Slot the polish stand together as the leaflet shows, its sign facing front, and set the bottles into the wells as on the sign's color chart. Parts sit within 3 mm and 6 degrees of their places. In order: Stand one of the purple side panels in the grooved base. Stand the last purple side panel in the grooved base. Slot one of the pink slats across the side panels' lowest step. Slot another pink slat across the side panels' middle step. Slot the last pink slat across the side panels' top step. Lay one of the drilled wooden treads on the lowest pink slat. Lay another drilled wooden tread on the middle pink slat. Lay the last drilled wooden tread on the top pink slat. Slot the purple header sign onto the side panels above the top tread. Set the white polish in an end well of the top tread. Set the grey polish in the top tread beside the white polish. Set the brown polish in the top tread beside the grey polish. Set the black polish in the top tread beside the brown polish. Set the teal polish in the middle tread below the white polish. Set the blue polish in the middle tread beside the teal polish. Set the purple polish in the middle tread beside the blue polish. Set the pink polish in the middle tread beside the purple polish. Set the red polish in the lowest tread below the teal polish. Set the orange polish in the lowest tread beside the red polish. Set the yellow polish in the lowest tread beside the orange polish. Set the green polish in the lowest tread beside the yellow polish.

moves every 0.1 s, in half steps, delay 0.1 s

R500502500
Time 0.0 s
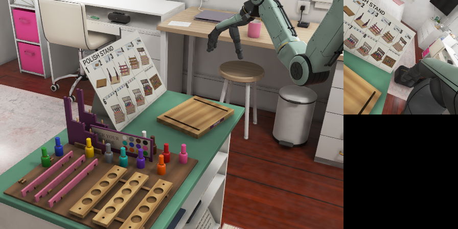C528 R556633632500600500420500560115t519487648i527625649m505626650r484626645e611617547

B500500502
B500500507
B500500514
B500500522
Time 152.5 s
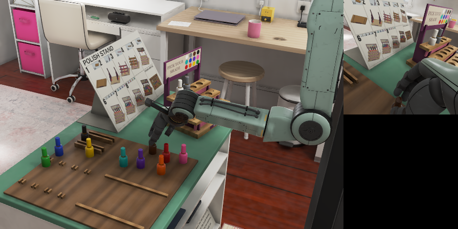C528 R489679542457590506516500599022t520536649i530576651m508577650r487549580e594626479

hold
hold
Rt500503500i500495499m500496499
Rt500505500i500493499m500495499
Rm500495500
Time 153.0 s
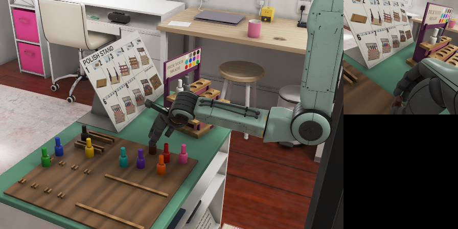C528 R489679542457590507516500599018t520537649i530574650m508575650r487549580e594626479

Rt500504500i500496500m500496500
Rt500504500i500496500m500496500
Rt500504500i500496500m500495500
Rt500499500i500501500
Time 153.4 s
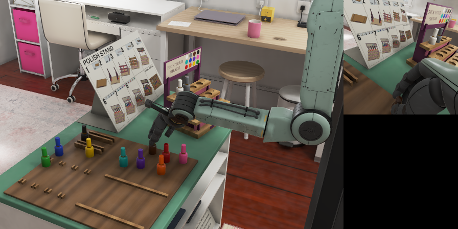C528 R489679542457590507516500599009t520541649i531569650m508569650r487549580e594626479

R500504500t500503499i500498499m500500499
Rt501509497i499496498m500499498r500500498
Rt501511497m500498498r500500496
R500498500i499495499
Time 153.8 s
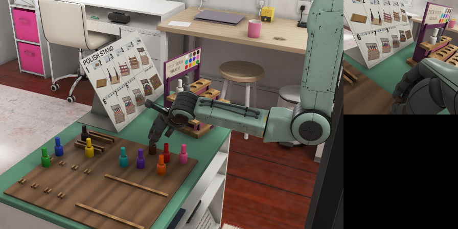C528 R489680542457590507516500599008t520542648i531568650m508569649r487549579e594626479

R500488500m500496499r500500496
R501480503r500500497
R506476508i499494498r500500497
R512472519r500501497
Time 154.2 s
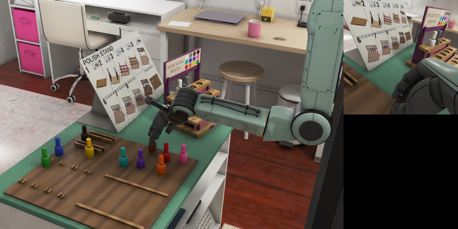C528 R489676542457590507516500599007t520543648i531569650m508569650r487549574e594626479

R521472531501500498500r500501497
R530472542501500496500t501509497r500501497
R537470553501500496500r500501497
R543466564501500496500t501510497m499495498r500501497
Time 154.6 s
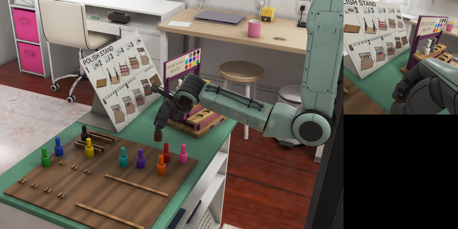C528 R495669550458591507515500599007t520543648i531568650m508569650r487550570e595626478

R547464571502500494500t501511497i498494498
R548464576502500494500r500501499
R549466578502502494500i498493498
R551466579502502494500t502511497
